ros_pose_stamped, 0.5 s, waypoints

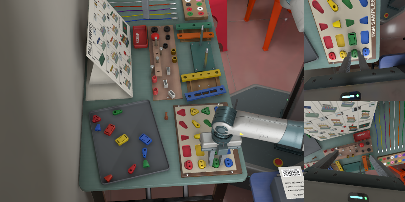R 596 85 977, 0 0 -100, 0 -100 0, 128. L 198 567 751, 0 0 -100, -92 -39 0, 26. Camera 170 1288 2029, 21 -57 -80, -95 -32 -2
right_pose: {position: {x: 0.5964, y: 0.0853, z: 0.9770}, orientation: {x: 1.000, y: 0.000, z: -0.001, w: 0.001}}
right_gripper: {position: 0.1280}
left_pose: {position: {x: 0.1975, y: 0.5671, z: 0.7510}, orientation: {x: -0.834, y: 0.551, z: 0.000, w: 0.000}}
left_gripper: {position: 0.0264}

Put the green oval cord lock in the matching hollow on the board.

right_pose: {position: {x: 0.5963, y: 0.0852, z: 0.9771}, orientation: {x: 1.000, y: -0.001, z: -0.001, w: 0.001}}
left_pose: {position: {x: 0.1974, y: 0.5672, z: 0.7449}, orientation: {x: -0.833, y: 0.553, z: 0.000, w: 0.000}}
left_gripper: {position: 0.0414}
